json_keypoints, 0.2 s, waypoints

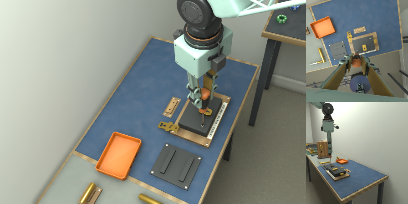R 890 -158 224, 1 0 -100, -38 -92 -1, 32. Camera 683 345 990, 35 -46 -82, -88 -45 -13
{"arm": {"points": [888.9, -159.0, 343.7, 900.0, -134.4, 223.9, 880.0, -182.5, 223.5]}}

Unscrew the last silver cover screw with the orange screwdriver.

{"arm": {"points": [888.7, -159.1, 342.7, 893.9, -148.6, 222.7, 885.7, -168.4, 222.6]}}
